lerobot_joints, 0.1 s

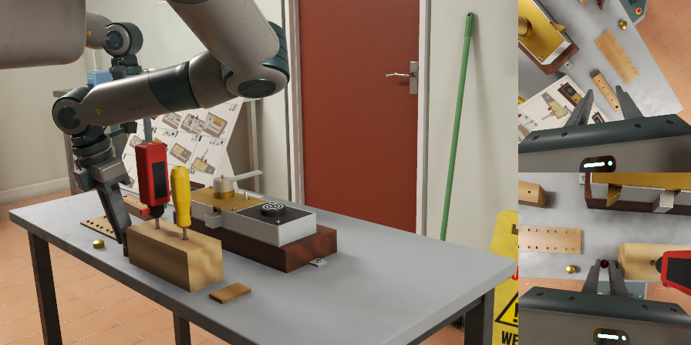R joints 59 -18 -117 97 -133 88 131, 306 201 35, 24 -2 -97, -9 -100 0, 20. L joints 67 69 -93 121 -111 73 -65, 446 388 142, 0 0 -100, -87 50 0, 54. Torso joints 930. Base. Camera -209 -780 417, 64 73 -24, 74 -67 -5
{"right_j1.pos": 58.9, "right_j2.pos": -17.7, "right_j3.pos": -116.7, "right_j4.pos": 96.8, "right_j5.pos": -132.5, "right_j6.pos": 88.3, "right_j7.pos": 130.8, "right_grip.pos": 16, "left_j1.pos": 66.6, "left_j2.pos": 69.5, "left_j3.pos": -93.3, "left_j4.pos": 121.4, "left_j5.pos": -111.0, "left_j6.pos": 73.1, "left_j7.pos": -64.7, "left_grip.pos": 42, "t1.pos": 930.2, "forward.pos": 0.0, "left.pos": 0.0, "turn_left.pos": 0.0}

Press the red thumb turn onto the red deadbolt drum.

{"right_j1.pos": 58.7, "right_j2.pos": -17.6, "right_j3.pos": -116.8, "right_j4.pos": 96.6, "right_j5.pos": -132.8, "right_j6.pos": 88.1, "right_j7.pos": 130.8, "right_grip.pos": 16, "left_j1.pos": 66.6, "left_j2.pos": 69.5, "left_j3.pos": -93.4, "left_j4.pos": 121.4, "left_j5.pos": -111.0, "left_j6.pos": 73.1, "left_j7.pos": -64.7, "left_grip.pos": 42, "t1.pos": 930.3, "forward.pos": 0.1, "left.pos": 0.0, "turn_left.pos": 0.0}
